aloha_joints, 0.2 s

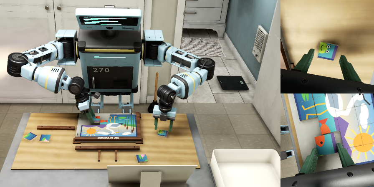R joints 124 41 -109 125 -89 56 -8, 397 -89 49, 0 34 -94, 100 -1 0, 47. L joints 114 55 -94 108 88 -85 39, 485 277 48, 0 0 -100, 25 97 0, 63. Torso joints 416. Base. Camera 1920 44 1173, -84 6 -54, 5 100 4
[1.994, 0.952, -1.638, 1.882, 1.529, -1.489, 0.676, 0.57, 2.172, 0.724, -1.894, 2.177, -1.551, 0.977, -0.148, 0.43, 0.416, 0.000, 0.000, 0.000]

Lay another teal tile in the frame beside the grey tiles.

[1.982, 0.948, -1.679, 1.877, 1.506, -1.442, 0.679, 0.57, 2.154, 0.712, -1.906, 2.174, -1.582, 0.962, -0.132, 0.39, 0.416, 0.000, 0.000, 0.000]
